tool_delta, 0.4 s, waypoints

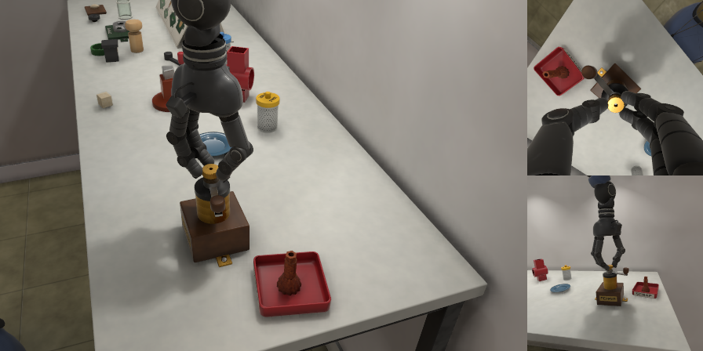R -76 457 644, 0 100 0, -86 0 52, 19, tips 0 -23 176, 15 19 178, -15 18 177. Base. Camera 618, 1 59 80, 100 -2 0

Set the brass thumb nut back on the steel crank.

R502499500500500586486t500511496i500494498m500495499 B500500500
